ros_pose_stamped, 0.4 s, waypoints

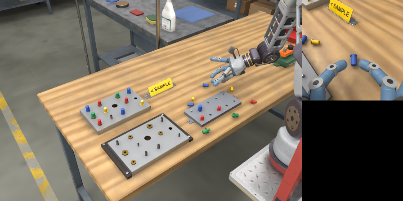R 763 -76 66, 58 64 -50, 74 -67 0, 126, tips 18 -104 128, 18 105 127, -18 18 146, -18 -18 146. Camera 72 761 757, 64 -46 -62, -59 -80 -2
pose: {position: {x: 0.7632, y: -0.0757, z: 0.0660}, orientation: {x: -0.791, y: -0.353, z: -0.457, w: 0.203}}
gripper: {position: 0.1261}
thumb: {thumb_x: 0.0184, thumb_y: -0.1037, thumb_z: 0.1280}
index: {index_x: 0.0184, index_y: 0.1052, index_z: 0.1267}
middle: {middle_x: -0.0184, middle_y: 0.0179, middle_z: 0.1465}
ring: {ring_x: -0.0184, ring_y: -0.0179, ring_z: 0.1465}

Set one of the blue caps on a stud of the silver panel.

pose: {position: {x: 0.7728, y: -0.0667, z: 0.0442}, orientation: {x: -0.792, y: -0.350, z: -0.458, w: 0.201}}
thumb: {thumb_x: 0.0184, thumb_y: -0.1035, thumb_z: 0.1280}
index: {index_x: 0.0184, index_y: 0.1058, index_z: 0.1261}
middle: {middle_x: -0.0184, middle_y: 0.0183, middle_z: 0.1468}
ring: {ring_x: -0.0184, ring_y: -0.0183, ring_z: 0.1468}
